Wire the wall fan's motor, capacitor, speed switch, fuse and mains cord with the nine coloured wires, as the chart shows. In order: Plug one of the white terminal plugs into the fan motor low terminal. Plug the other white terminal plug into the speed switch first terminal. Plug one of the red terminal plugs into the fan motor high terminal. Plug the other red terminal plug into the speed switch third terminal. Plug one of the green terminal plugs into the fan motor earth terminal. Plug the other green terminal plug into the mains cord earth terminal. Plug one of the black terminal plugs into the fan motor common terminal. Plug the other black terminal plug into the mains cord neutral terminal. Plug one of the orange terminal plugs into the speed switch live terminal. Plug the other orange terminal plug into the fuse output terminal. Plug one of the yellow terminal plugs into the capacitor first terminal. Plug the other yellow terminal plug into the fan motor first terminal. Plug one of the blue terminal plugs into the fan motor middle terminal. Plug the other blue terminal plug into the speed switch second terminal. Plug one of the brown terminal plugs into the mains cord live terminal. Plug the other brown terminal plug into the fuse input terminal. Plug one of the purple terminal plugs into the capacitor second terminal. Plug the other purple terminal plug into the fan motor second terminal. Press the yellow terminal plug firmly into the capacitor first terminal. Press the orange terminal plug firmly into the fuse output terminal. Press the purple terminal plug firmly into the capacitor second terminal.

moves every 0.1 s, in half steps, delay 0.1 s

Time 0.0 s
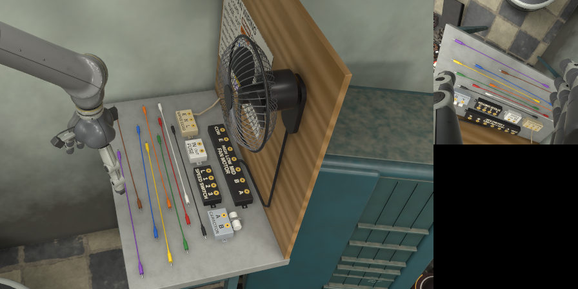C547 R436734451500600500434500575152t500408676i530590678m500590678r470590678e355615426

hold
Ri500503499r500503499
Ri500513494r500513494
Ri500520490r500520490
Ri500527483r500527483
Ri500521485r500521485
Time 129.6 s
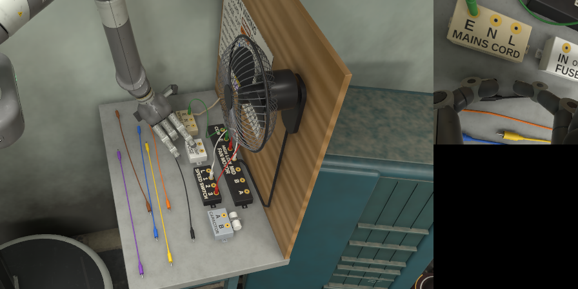C547 R475797541542591506548484414019t500478658i530625657m500520660r470625657e424638532

R490510495
R483502492
R479498490
R481496488
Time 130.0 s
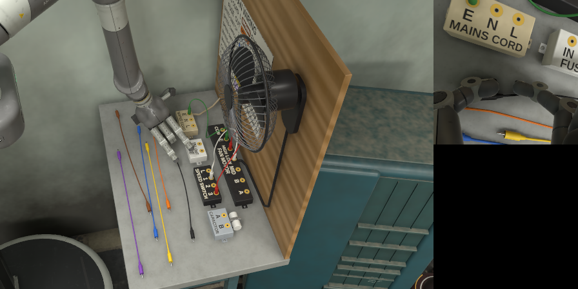C547 R472798540542591506548484414019t500478658i530625657m500520660r470625657e424639531

R493482493
R502468500
R504462502
R504466502
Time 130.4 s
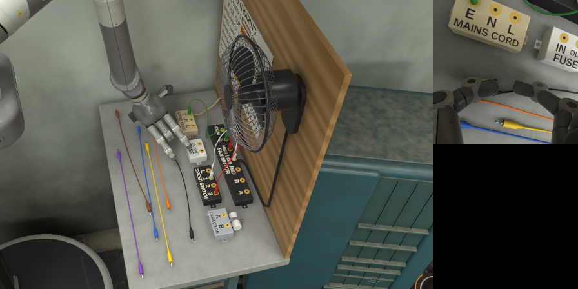C547 R471792539542591506548484414019t500478658i530625657m500520660r470625657e423633530

R504480502
hold
hold
hold
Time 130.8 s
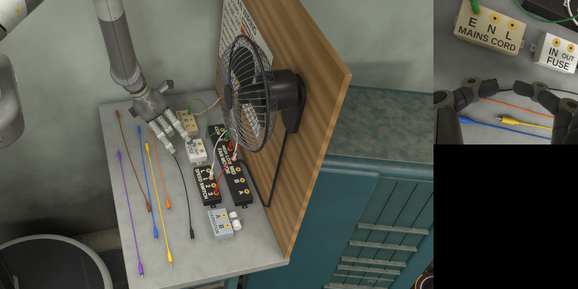C547 R472790540542591506548484414019t500478658i530625657m500520660r470625657e422631530

hold
hold
R500494500507518511500
R500488500514534521500
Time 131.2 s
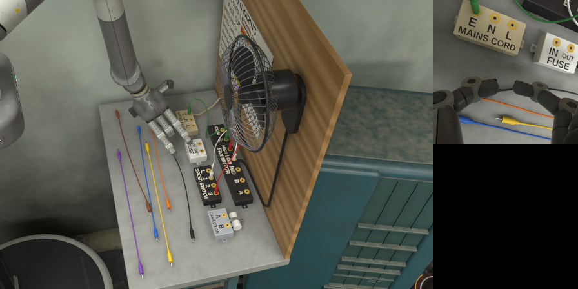C547 R471790540539592506544487411019t500478658i530625657m500520660r470625657e423630529

R500484498518540526500
R498484498517542528500
R494484499515542530500
R490486501515542530500
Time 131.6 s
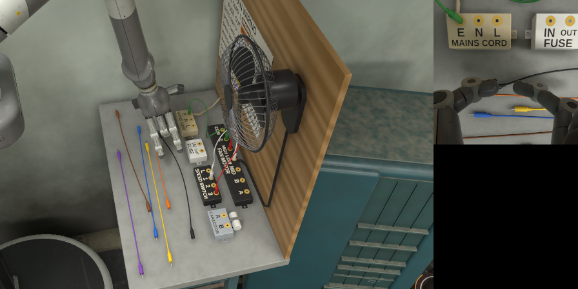C547 R470786539522597508514505401019t500478658i530625657m500520660r470625657e430625520

R490488499513544529500
R492492497511544531500
R490496499511544531500
R490498499509544531500
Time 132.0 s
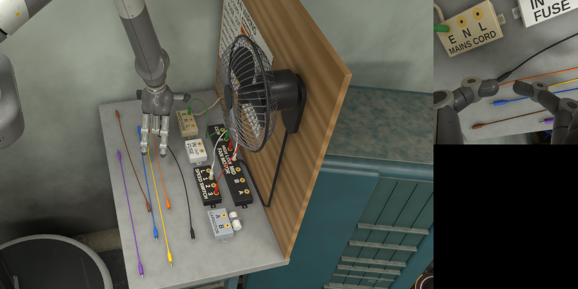C547 R467785539503599513478513403019t500478658i530625657m500520660r470625657e433624516

R490502497509544531500
R492508497507544529500e526520482
R492512497505544529500e526526484
R492514497505544529500
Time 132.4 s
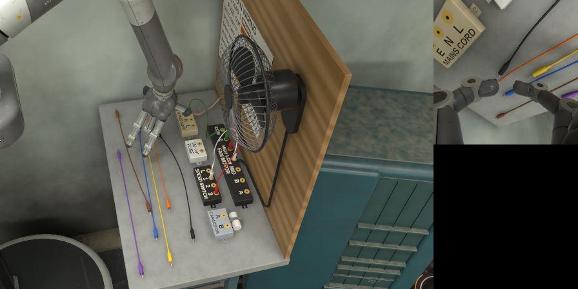C547 R465786539487597520444509418019t500478658i530625657m500520660r470625657e437628514

R494516497504544526500
R498516498502546526500
R500514498502544524500
R500510498500540520500
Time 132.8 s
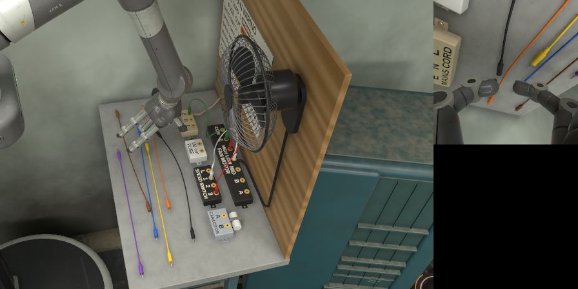C547 R464789539476593528418496442019t500478658i530625657m500520660r470625657e441635512

R500506498499526512500
hold
hold
hold
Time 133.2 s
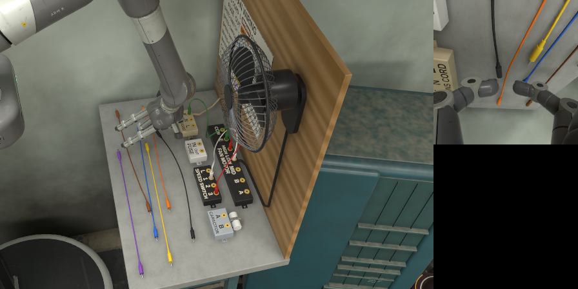C547 R464790539474592530412491452019t500478658i530625657m500520660r470625657e442636512

R500504500500486500500
R502510500500472500500
R506516503500468500500
R508520503500470500500
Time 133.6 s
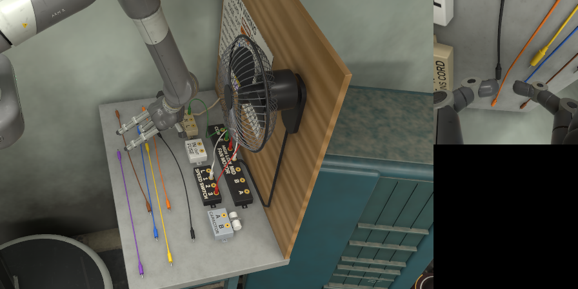C547 R465792539470592526422491438019t500478658i530625657m500520660r470625657e442640513

R506518503500470500500
R504512502500470500500
R500510502500482500500
R500512502
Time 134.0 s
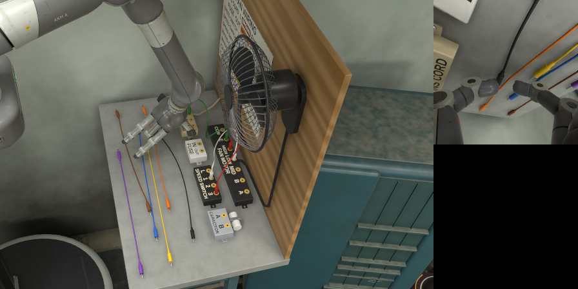C547 R465795539465592519435491424019t500478658i530625657m500520660r470625657e442646515

R500518498
R500522498
R500520500
R500514500
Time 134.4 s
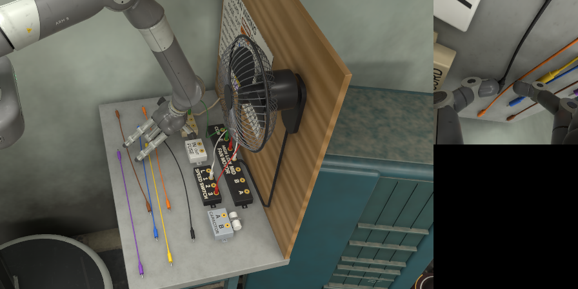C547 R465799539465592519435491424018t500479657i530625657m500520660r470625657e443649515

Rt500499501
R498508498
Rt500498502
hold
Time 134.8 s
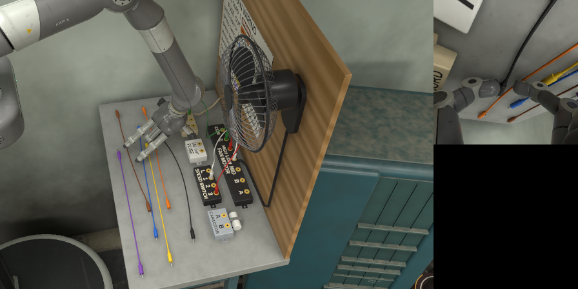C547 R466800540466592520435492424018t500479656i530625657m500520660r470625657e443649515

Rm500499500
Rt500502502m500495500
Rt500503502
Rm500495500
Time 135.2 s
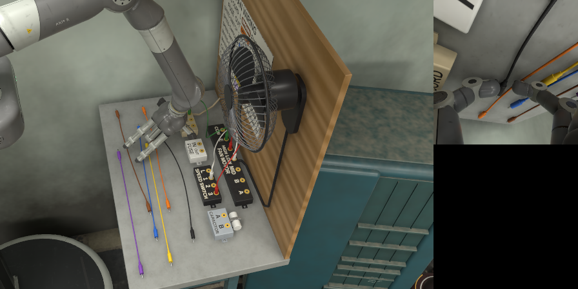C547 R466800540466592520435492424013t500481657i530625657m500517660r470625657e443649515

Rt500503501m500495500
Rm500495500
Rt500502501m500495500
Rt500503501m500495499
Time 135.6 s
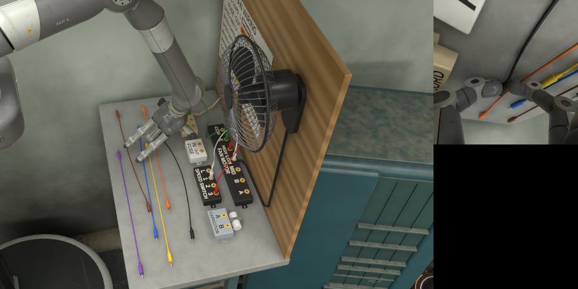C547 R466800540466592520435492424005t500483657i530625657m500512660r470625657e443649515

Rt500498501m500499499
Rt500503499i500498502m500491495r500497503
Rt500509495i500494505m500483489r500493506
Rt500513493i500492507m500478485r500493506
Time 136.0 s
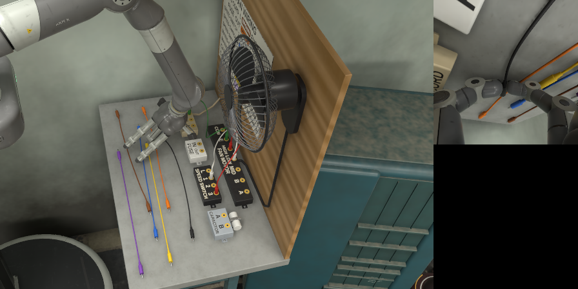C547 R466800540466592520435492424004t500483656i530623659m500510660r470622659e443649515

Ri500492506r500492506
R496502498t500514493i500492506r500492506
R496496498i500492506r500492506
R498486500t500514492i500492506r500492505
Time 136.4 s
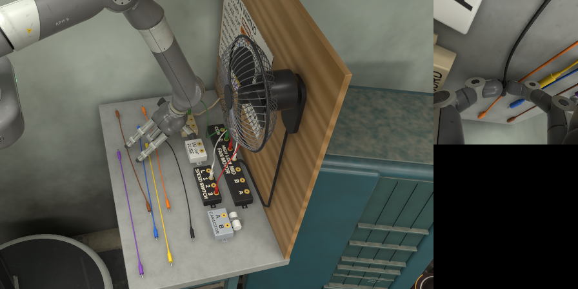C547 R465799539465592519435491424003t500483658i530617663m500510660r470612667e443649516

R500474500i500492506m500478486r500492505
R500472500t500513492i500492505m500481488r500492505
R500478500t500509494i500492505m500486492r500492505
R500488500t500507496i500492505m500490495r500493504
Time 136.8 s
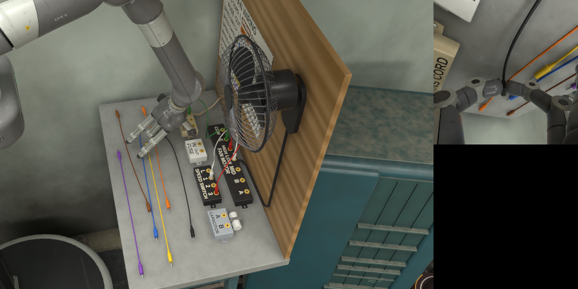C547 R465794539465592519435491425003t500483658i530607671m500510660r470603673e442644515

Ri500492504r500497502
Ri500495503r500499500
R500500498i500497501
Rt500507495i500497501r500501499
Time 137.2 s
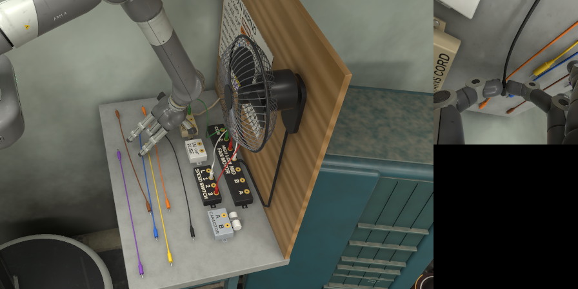C547 R465793539465592519435491424003t500483658i530600675m500510660r470599675e442644515

Ri500498501r500498500
R500498502i500497501r500497501
R498492504
R495486510r500497501
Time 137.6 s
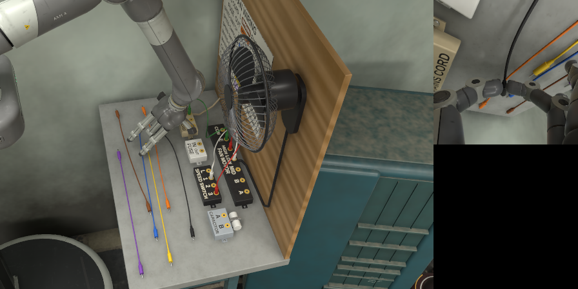C547 R465793540465592519435491424003t500484658i530596676m500510661r470597675e441643515

R492482525
R488480539
R483484553
R483490557500498498500
